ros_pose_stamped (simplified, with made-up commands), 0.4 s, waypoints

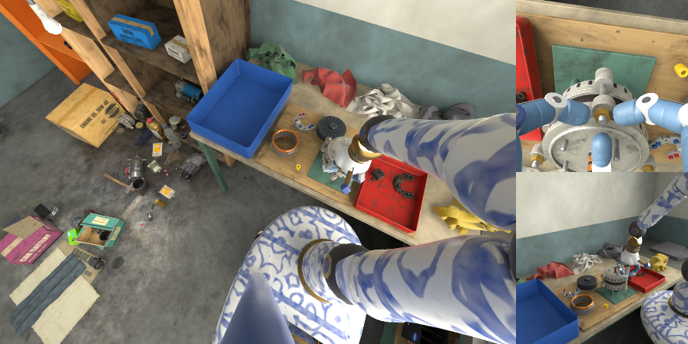R 349 73 142, 19 0 -98, 38 92 7, 23, tips 0 -20 133, 17 9 132, -17 10 133. Base. Camera -8 179 711, 35 19 -92, 48 -88 0
pose: {position: {x: 0.3489, y: 0.0731, z: 0.1419}, orientation: {x: 0.197, y: 0.976, z: 0.016, w: 0.092}}
gripper: {position: 0.0233}
thumb: {thumb_x: 0.0000, thumb_y: -0.0199, thumb_z: 0.1329}
index: {index_x: 0.0169, index_y: 0.0094, index_z: 0.1324}
middle: {middle_x: -0.0172, middle_y: 0.0097, middle_z: 0.1328}
base: {forward: 0.0000, left: 0.0000, turn_left: 0.000}

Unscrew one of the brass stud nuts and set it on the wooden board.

pose: {position: {x: 0.3480, y: 0.0727, z: 0.1367}, orientation: {x: 0.630, y: 0.771, z: 0.057, w: 0.074}}
thumb: {thumb_x: 0.0000, thumb_y: -0.0201, thumb_z: 0.1329}
index: {index_x: 0.0171, index_y: 0.0094, index_z: 0.1323}
middle: {middle_x: -0.0179, middle_y: 0.0103, middle_z: 0.1326}
base: {forward: -0.0001, left: -0.0002, turn_left: 0.000}
